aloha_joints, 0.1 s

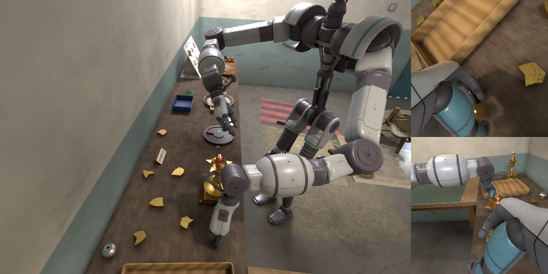R joints 83 45 -91 109 98 -36 18, 545 48 223, -43 40 -81, 69 73 0, 29, tips 21 24 153, 22 92 155, 9 54 93. L joints 56 37 -47 69 40 -82 69, 779 365 33, -24 -29 -93, -60 -70 38, 43, tips 21 -26 153, 34 -90 154, 9 -89 154. Torso joints 550. Base. Camera 1062 763 839, -36 -70 -61, -90 43 4
[0.985, 0.643, -0.815, 1.198, 0.698, -1.436, 1.213, 0.36, 0.021, -0.026, 0.153, 0.034, -0.090, 0.154, 0.009, -0.089, 0.154, 1.442, 0.778, -1.587, 1.908, 1.702, -0.624, 0.316, 0.24, 0.021, 0.024, 0.153, 0.022, 0.092, 0.155, 0.009, 0.054, 0.093, 0.550, 0.000, 0.000, 0.000]

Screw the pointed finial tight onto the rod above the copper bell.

[0.984, 0.644, -0.815, 1.200, 0.697, -1.436, 1.215, 0.33, 0.021, -0.029, 0.153, 0.034, -0.087, 0.154, 0.009, -0.087, 0.154, 1.442, 0.777, -1.587, 1.907, 1.703, -0.624, 0.316, 0.24, 0.022, 0.023, 0.153, 0.022, 0.092, 0.155, 0.009, 0.054, 0.093, 0.550, 0.000, 0.000, 0.000]
